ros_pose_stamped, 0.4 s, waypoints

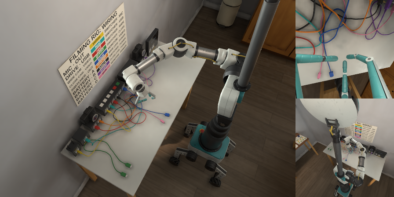R 508 128 79, -15 -36 -92, -35 -85 39, 24, tips 0 -29 167, 11 7 199, -11 7 199. Base. Camera 146 858 1367, 25 -47 -85, -88 -47 0
pose: {position: {x: 0.5082, y: 0.1276, z: 0.0794}, orientation: {x: 0.961, y: -0.192, z: -0.040, w: 0.197}}
gripper: {position: 0.0235}
thumb: {thumb_x: 0.0000, thumb_y: -0.0287, thumb_z: 0.1673}
index: {index_x: 0.0111, index_y: 0.0067, index_z: 0.1990}
middle: {middle_x: -0.0110, middle_y: 0.0068, middle_z: 0.1990}
base: {forward: 0.0000, left: 0.0000, turn_left: 0.000}

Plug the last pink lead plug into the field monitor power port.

pose: {position: {x: 0.4519, y: 0.1930, z: 0.0726}, orientation: {x: 0.828, y: -0.525, z: -0.104, w: 0.165}}
gripper: {position: 0.0236}
thumb: {thumb_x: 0.0000, thumb_y: -0.0287, thumb_z: 0.1672}
index: {index_x: 0.0110, index_y: 0.0067, index_z: 0.1990}
middle: {middle_x: -0.0114, middle_y: 0.0072, middle_z: 0.1984}
